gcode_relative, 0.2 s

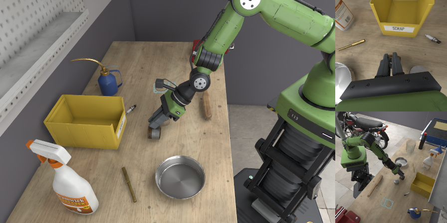R 474 -332 76, 63 -33 -70, -45 -89 2, 12. Camera 791 197 687, -43 -60 -68, -79 62 -5

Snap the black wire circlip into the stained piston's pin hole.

G91 G1 X-0.1 Y0.0 Z1.5 A0.0 B0.0 C0.0 S0.0
